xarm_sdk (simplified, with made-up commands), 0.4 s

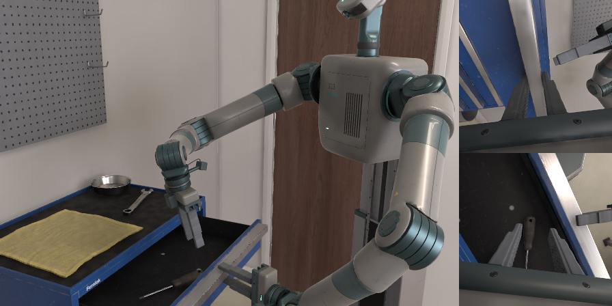R 583 -79 146, -24 2 -97, -3 100 2, 50. L 542 22 79, 32 -95 0, 0 0 100, 24. Camera 1065 1019 727, -46 -85 -27, -88 47 0
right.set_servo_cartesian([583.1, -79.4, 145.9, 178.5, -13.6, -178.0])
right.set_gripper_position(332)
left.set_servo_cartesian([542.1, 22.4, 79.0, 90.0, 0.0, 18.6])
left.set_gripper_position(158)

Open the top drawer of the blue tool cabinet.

right.set_servo_cartesian([599.4, -61.1, 123.1, 186.9, -14.1, -176.7])
left.set_servo_cartesian([536.3, 32.6, 79.0, 90.0, -0.1, 18.4])
left.set_gripper_position(0)
